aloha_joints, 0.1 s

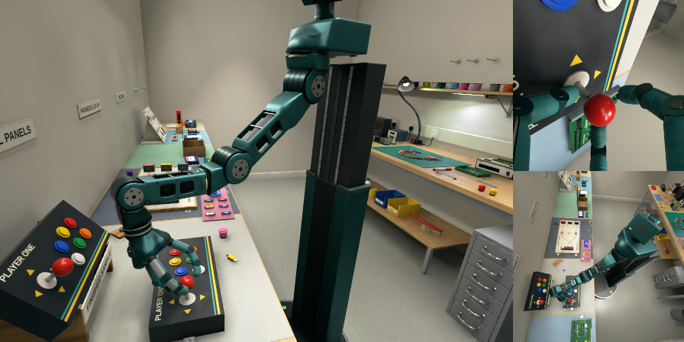R joints -9 46 47 6 -98 -125, 520 172 100, -52 52 -68, -48 48 74, 49, tips 0 -33 152, 28 16 152, -28 16 152. Torso joints 753. Base. Camera 639 679 553, -48 -81 -33, -87 50 4
[-0.161, 0.806, 0.828, 0.104, -1.709, -2.183, 0.33, 0.000, -0.033, 0.152, 0.028, 0.016, 0.152, -0.028, 0.016, 0.152, 0.753, 0.000, 0.000, 0.000]

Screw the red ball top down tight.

[-0.159, 0.795, 0.847, 0.106, -1.715, -2.167, 0.26, 0.000, -0.025, 0.152, 0.022, 0.012, 0.152, -0.022, 0.012, 0.152, 0.753, 0.000, 0.000, 0.000]
